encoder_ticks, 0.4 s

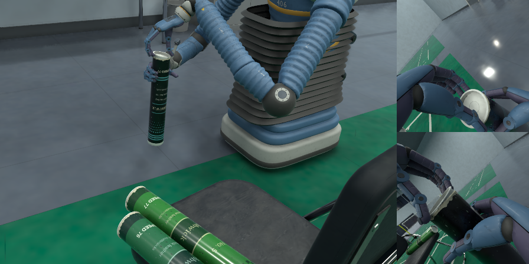R joints 36 35 -38 116 16 -8 106, 691 -11 498, 17 98 1, 98 -17 5, 64, tips 10 4 144, 22 84 142, 6 83 142, -10 88 137. L joints 72 20 -53 123 18 -102 55, 701 -35 580, 12 -4 -99, -98 14 -12, 66, tips 16 3 142, 24 -78 143, 6 -77 143, -10 -96 137. Torso joints 51. Camera 1385 1251 1080, -49 -71 -50, -84 53 7
2455,2446,1618,3369,2228,1957,3258,64,10,4,144,22,84,142,6,83,142,-10,88,137,2865,2274,1449,3444,2257,888,2671,66,16,3,142,24,-78,143,6,-77,143,-10,-96,137,51

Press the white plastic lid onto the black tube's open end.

2457,2448,1617,3369,2231,1955,3260,50,13,26,146,21,68,140,6,76,140,-10,83,136,2872,2265,1458,3431,2285,866,2664,46,17,-4,143,23,-77,142,6,-75,142,-10,-96,137,51
